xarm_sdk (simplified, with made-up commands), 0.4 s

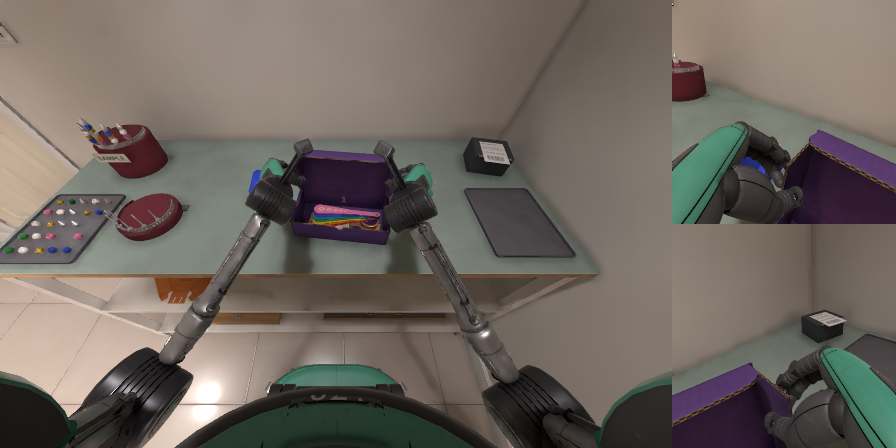R 552 -145 929, 67 26 -70, 52 -84 18, 13, tips 19 33 124, 24 65 127, 6 56 124, -10 43 56, -22 41 51. L 570 101 923, 60 -38 -70, -66 -74 -16, 11, tips 19 -35 125, 23 -66 127, 6 -56 124, -10 -43 57, -22 -41 52. Base. Head 0 46. Camera 127 0 1303, 61 0 -79, 0 -100 0
right.set_servo_cartesian([551.6, -145.4, 929.0, 165.6, -43.8, 42.0])
right.set_gripper_position(112)
right.move_thumb(18.9, 32.7, 124.2)
right.move_index(24.4, 64.6, 126.6)
right.move_middle(6.3, 55.9, 124.4)
right.move_ring(-9.8, 42.6, 56.5)
right.move_little(-22.1, 41.3, 51.2)
left.set_servo_cartesian([570.5, 100.6, 923.4, -167.2, -43.7, -50.6])
left.set_gripper_position(99)
left.move_thumb(19.1, -34.6, 124.8)
left.move_index(22.9, -65.7, 126.8)
left.move_middle(5.7, -55.9, 123.6)
left.move_ring(-9.9, -42.6, 56.6)
left.move_little(-21.9, -41.2, 51.9)
base.move(0.0, 0.0, 0.0)
head.move(0.0, 46.0)

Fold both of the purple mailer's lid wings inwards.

right.set_servo_cartesian([531.6, -163.7, 937.4, 164.6, -41.7, 46.9])
right.set_gripper_position(450)
right.move_thumb(15.0, 15.3, 124.3)
right.move_index(23.5, 78.3, 125.2)
right.move_middle(6.1, 80.8, 125.2)
right.move_ring(-9.8, 40.6, 63.5)
right.move_little(-21.1, 39.3, 57.2)
left.set_servo_cartesian([553.6, 122.0, 931.0, -166.2, -41.8, -55.4])
left.set_gripper_position(460)
left.move_thumb(15.1, -15.2, 124.8)
left.move_index(23.3, -80.2, 125.2)
left.move_middle(6.7, -80.1, 125.1)
left.move_ring(-9.9, -40.6, 63.6)
left.move_little(-21.3, -38.9, 57.8)
base.move(0.0, -0.1, 0.0)
head.move(0.1, 45.9)
